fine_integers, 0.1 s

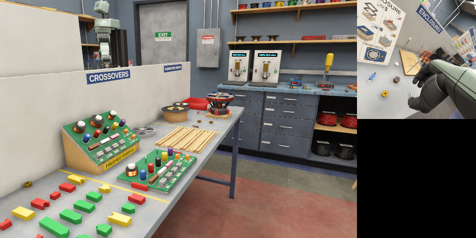R 566 461 1011, 10 0 -100, 66 75 7, 39, tips 19 27 148, 31 85 150, 8 85 150, -14 48 79. Base. Camera 1926 1613 1279, -88 -39 -28, -40 92 0
56615,46114,101148,10815,28551,578,3943,1944,2675,14849,3070,8519,14969,819,8539,14952,-1355,4841,7948,0,0,0

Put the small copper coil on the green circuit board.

55982,51602,97925,10898,29117,503,3932,1958,2652,14851,3075,8534,14972,816,8554,14957,-1354,4842,7937,5,0,-2
